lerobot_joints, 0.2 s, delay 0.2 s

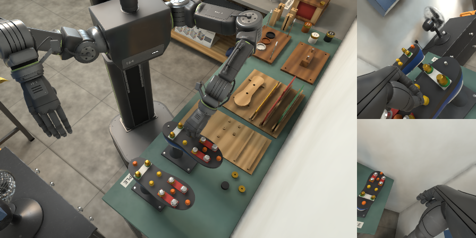R joints 6 122 24 101 -65 75 -158, 432 -368 477, 0 0 -100, 100 0 0, 81, tips 13 -10 103, 18 89 104, 3 90 105, -11 90 102, -24 88 86. L joints 103 29 -104 94 112 -46 -19, 512 -11 205, 0 0 -100, -21 98 0, 0, tips 12 -36 104, 14 -44 105, 5 -37 58, -8 -35 51, -18 -34 46. Torso joints 664. Base. Camera 891 -315 1015, -47 30 -83, 52 85 2
{"right_j1.pos": 6.0, "right_j2.pos": 122.1, "right_j3.pos": 24.1, "right_j4.pos": 100.6, "right_j5.pos": -64.5, "right_j6.pos": 75.3, "right_j7.pos": -157.6, "right_grip.pos": 100, "right_thumb_x.pos": 12.5, "right_thumb_y.pos": -10.4, "right_thumb_z.pos": 103.3, "right_index_x.pos": 17.8, "right_index_y.pos": 89.0, "right_index_z.pos": 104.3, "right_middle_x.pos": 3.3, "right_middle_y.pos": 89.6, "right_middle_z.pos": 105.3, "right_ring_x.pos": -10.6, "right_ring_y.pos": 89.9, "right_ring_z.pos": 102.2, "right_little_x.pos": -23.7, "right_little_y.pos": 87.8, "right_little_z.pos": 85.8, "left_j1.pos": 102.6, "left_j2.pos": 28.7, "left_j3.pos": -103.7, "left_j4.pos": 94.4, "left_j5.pos": 111.9, "left_j6.pos": -46.0, "left_j7.pos": -19.4, "left_grip.pos": 0, "left_thumb_x.pos": 12.5, "left_thumb_y.pos": -35.9, "left_thumb_z.pos": 104.2, "left_index_x.pos": 14.5, "left_index_y.pos": -44.3, "left_index_z.pos": 105.3, "left_middle_x.pos": 4.9, "left_middle_y.pos": -37.0, "left_middle_z.pos": 57.7, "left_ring_x.pos": -8.0, "left_ring_y.pos": -34.8, "left_ring_z.pos": 50.8, "left_little_x.pos": -18.1, "left_little_y.pos": -33.9, "left_little_z.pos": 46.2, "t1.pos": 663.9, "forward.pos": 0.0, "left.pos": 0.0, "turn_left.pos": 0.0}

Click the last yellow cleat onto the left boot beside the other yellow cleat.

{"right_j1.pos": 5.3, "right_j2.pos": 122.2, "right_j3.pos": 24.1, "right_j4.pos": 100.3, "right_j5.pos": -64.5, "right_j6.pos": 74.9, "right_j7.pos": -157.7, "right_grip.pos": 100, "right_thumb_x.pos": 12.5, "right_thumb_y.pos": -10.3, "right_thumb_z.pos": 103.3, "right_index_x.pos": 17.8, "right_index_y.pos": 89.0, "right_index_z.pos": 104.3, "right_middle_x.pos": 3.3, "right_middle_y.pos": 89.6, "right_middle_z.pos": 105.3, "right_ring_x.pos": -10.6, "right_ring_y.pos": 89.9, "right_ring_z.pos": 102.2, "right_little_x.pos": -23.7, "right_little_y.pos": 87.8, "right_little_z.pos": 85.8, "left_j1.pos": 102.1, "left_j2.pos": 28.3, "left_j3.pos": -104.7, "left_j4.pos": 93.7, "left_j5.pos": 112.2, "left_j6.pos": -45.0, "left_j7.pos": -20.3, "left_grip.pos": 0, "left_thumb_x.pos": 13.5, "left_thumb_y.pos": -45.3, "left_thumb_z.pos": 101.3, "left_index_x.pos": 15.2, "left_index_y.pos": -35.8, "left_index_z.pos": 102.5, "left_middle_x.pos": 5.8, "left_middle_y.pos": -37.0, "left_middle_z.pos": 54.8, "left_ring_x.pos": -9.0, "left_ring_y.pos": -35.8, "left_ring_z.pos": 48.8, "left_little_x.pos": -18.1, "left_little_y.pos": -33.9, "left_little_z.pos": 44.2, "t1.pos": 664.7, "forward.pos": -0.1, "left.pos": 0.0, "turn_left.pos": 0.0}
